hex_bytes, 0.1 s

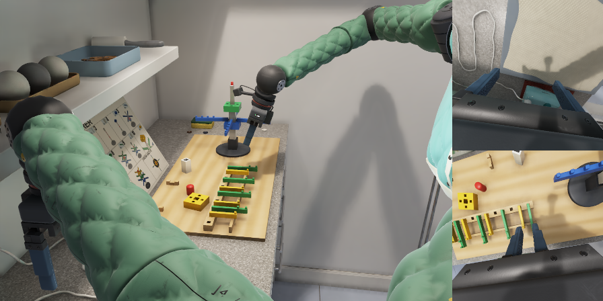R 60 497 1231, -33 94 5, 17 1 99, 20. L -251 398 524, 0 100 0, -14 0 -99, 110. Base. Camera 642, -1 40 92, 100 2 0

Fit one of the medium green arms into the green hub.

7FB72187C8017D2800D137FC807805800800800000800800800
